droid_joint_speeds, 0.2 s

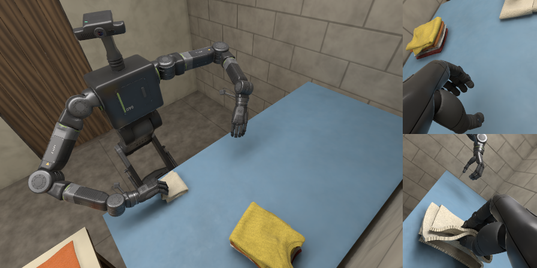R joints 26 53 -53 99 134 -45 -94, 364 -111 847, 7 60 -79, 9 79 61, 0, tips 15 35 125, 23 51 126, 4 50 126, -12 47 122, -28 49 110. L joints 75 82 -87 106 111 -49 -38, 394 333 931, -7 -6 -100, -60 80 0, 46, tips 15 -16 124, 21 -77 125, 4 -78 125, -13 -77 122, -27 -80 109. Torso joints 325. Base. Camera 956 -282 1712, -59 42 -69, 65 75 -9

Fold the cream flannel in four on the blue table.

[0.19, 0.05, -0.14, 0.18, -0.22, 0.14, 0.37, 1.00, 0.000, 0.000, 0.000, 0.000, 0.000, 0.000, 0.000, 0.000, 0.000, 0.000, 0.000, 0.000, 0.000, 0.000, 0.000, 0.00, 0.00, 0.00, 0.00, 0.00, 0.00, 0.00, 0.52, 0.000, 0.000, 0.000, 0.000, 0.000, 0.000, 0.000, 0.000, 0.000, 0.000, 0.000, 0.000, 0.000, 0.000, 0.000, 0.000, 0.000, 0.000, 0.00]
